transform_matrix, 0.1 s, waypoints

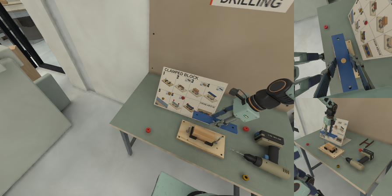R 441 -2 228, 0 41 -91, 100 0 0, 50. Base. Head 26 49. Camera -9 169 772, 59 29 -75, 43 -90 0
matrix: -0.003 1.000 0.000 0.441 0.914 0.002 0.407 -0.002 0.407 0.001 -0.914 0.228; gripper: 0.050
base: 0.000 0.000 0.000
head: 0.449 0.849

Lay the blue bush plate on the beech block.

matrix: -0.003 1.000 0.009 0.440 0.916 -0.001 0.402 0.000 0.402 0.010 -0.916 0.219; gripper: 0.038
base: -0.001 0.001 0.000
head: 0.444 0.848
